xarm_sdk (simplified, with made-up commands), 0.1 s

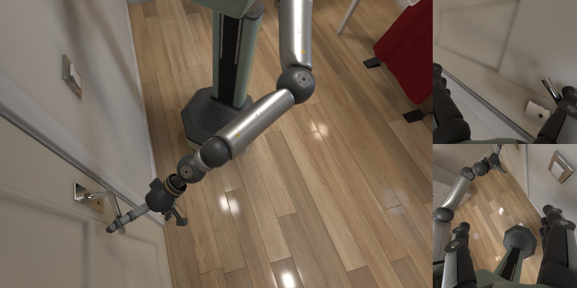R 425 -41 1271, 39 38 -84, 27 -92 -29, 126, tips 0 -75 145, 23 74 147, 0 74 147, -23 74 147. L 850 184 889, 75 -34 -57, 53 -21 82, 126, tips 0 104 124, 23 -102 129, 0 -102 129, -23 -102 129. Camera 836 420 1590, -40 -21 -89, -49 87 1
right.set_servo_cartesian([425.4, -41.2, 1270.7, -161.1, -27.5, 7.3])
right.set_gripper_position(850)
right.move_thumb(0.0, -75.3, 145.1)
right.move_index(23.0, 73.6, 146.7)
right.move_middle(0.0, 73.6, 146.7)
right.move_ring(-23.0, 73.6, 146.7)
left.set_servo_cartesian([849.6, 183.9, 889.0, 124.8, 1.6, 66.3])
left.set_gripper_position(850)
left.move_thumb(0.0, 103.5, 124.0)
left.move_index(23.0, -101.6, 129.0)
left.move_middle(0.0, -101.6, 129.0)
left.move_ring(-23.0, -101.6, 129.0)

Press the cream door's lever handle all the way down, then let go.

right.set_servo_cartesian([426.6, -41.6, 1270.6, -161.0, -27.5, 7.3])
left.set_servo_cartesian([852.0, 183.7, 891.5, 126.0, -0.3, 65.3])
left.move_thumb(0.0, 101.0, 125.7)
left.move_index(23.0, -102.7, 128.9)
left.move_middle(0.0, -102.7, 128.9)
left.move_ring(-23.0, -102.7, 128.9)
